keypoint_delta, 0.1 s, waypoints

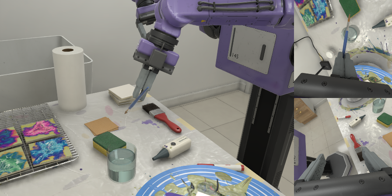R 53 259 1068, 38 68 -63, -92 22 -31, 94. L -8 294 623, -36 91 -20, 93 37 1, 5. Camera 1305, 1 44 90, 100 -3 0

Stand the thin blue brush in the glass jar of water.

R500500500 L501501487491489473501493476
